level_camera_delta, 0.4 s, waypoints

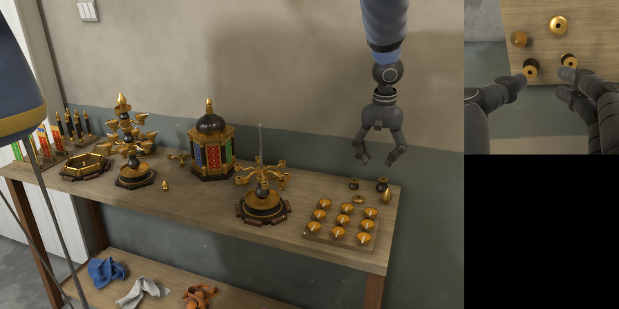R 396 522 998, 3 100 7, -86 -1 51, 38, tips 0 -31 177, 15 29 178, -15 30 178. Camera 643, -3 44 90, 100 6 0

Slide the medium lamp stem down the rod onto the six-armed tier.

R532539501498502499501t500500500i500500501m500500500
